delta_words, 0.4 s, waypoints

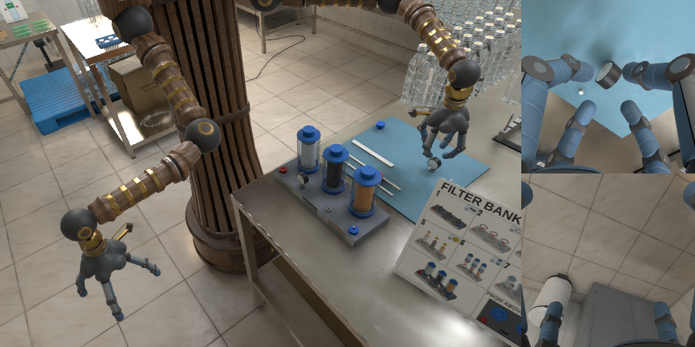R -505 932 532, 0 100 0, 27 0 -96, 195, tips 0 -110 179, 109 0 179, 0 109 179, -109 0 179. L 538 812 917, -1 100 1, -57 -1 82, 51, tips 0 35 179, 36 0 179, 0 -35 179, -36 0 179. Base. Camera 924, -6 69 72, 100 8 0

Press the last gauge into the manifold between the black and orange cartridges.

R up 1m500500500 L right 11 down 15 away 1 tipright 1 open 1t500500500i501500500m500500500r500500500 B500500500
